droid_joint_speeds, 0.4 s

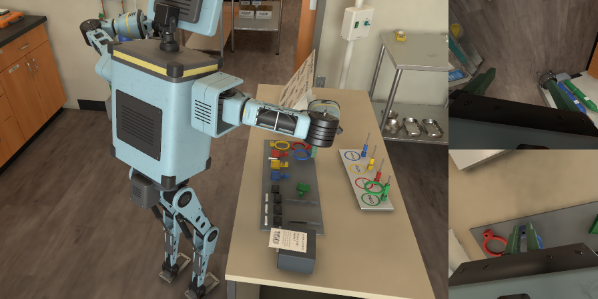R joints 96 80 -104 108 82 -72 -93, 370 -459 45, -1 -1 -100, -84 -54 1, 13. L joints 138 79 -113 130 91 -101 52, 336 401 246, 8 22 -97, -6 97 21, 110. Torso joints 499. Base. Camera -812 -931 992, 62 50 -60, 62 -78 -1

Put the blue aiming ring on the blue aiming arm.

[0.35, -0.12, 0.07, -0.56, 0.29, -0.37, -0.55, 1.00, 0.00, 0.00, 0.00, 0.00, 0.00, 0.00, 0.00, 0.00, 0.000, 0.000, 0.000, 0.000]
